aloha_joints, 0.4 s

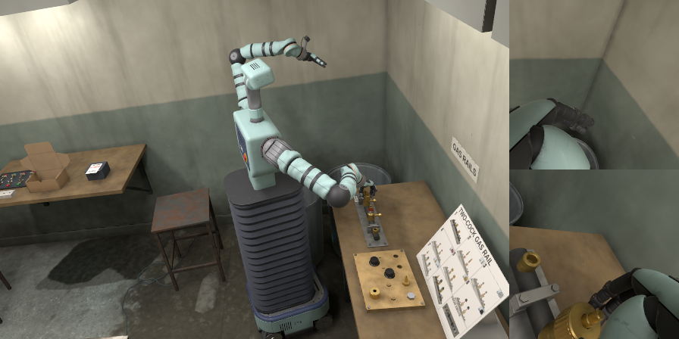R joints 39 65 -64 119 46 -68 86, 426 -228 78, 0 0 -100, 99 15 0, 27, tips 13 16 104, 18 59 105, 3 53 104. L joints 9 145 25 111 -82 65 -59, 427 237 597, 65 -54 -53, -41 -84 36, 81, tips 13 10 103, 18 -89 104, 3 -89 105. Torso joints 375. Base. Camera -291 -1665 1287, 12 84 -53, 96 -23 -16
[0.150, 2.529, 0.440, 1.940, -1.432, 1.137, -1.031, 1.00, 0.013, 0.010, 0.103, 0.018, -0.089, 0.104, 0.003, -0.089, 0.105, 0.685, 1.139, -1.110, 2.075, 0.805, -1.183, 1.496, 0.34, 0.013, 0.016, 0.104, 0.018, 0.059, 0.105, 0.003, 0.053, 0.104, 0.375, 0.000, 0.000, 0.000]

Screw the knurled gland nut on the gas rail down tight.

[0.149, 2.522, 0.435, 1.938, -1.434, 1.134, -1.036, 1.00, 0.013, 0.010, 0.103, 0.018, -0.089, 0.104, 0.003, -0.089, 0.105, 0.685, 1.119, -1.103, 2.078, 0.811, -1.241, 1.554, 0.08, 0.026, 0.064, 0.078, 0.018, 0.025, 0.089, 0.004, 0.045, 0.100, 0.375, 0.000, 0.000, 0.000]
